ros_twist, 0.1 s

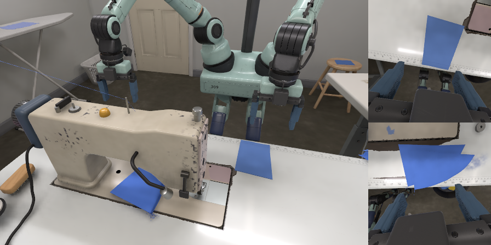R 395 -385 129, 3 1 -100, 15 -99 -1, 94. L 414 106 128, 0 0 -100, 0 -100 0, 94. Camera 971 21 492, -78 -24 -58, -28 96 -2

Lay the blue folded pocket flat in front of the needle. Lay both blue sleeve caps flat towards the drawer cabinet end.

finished: true
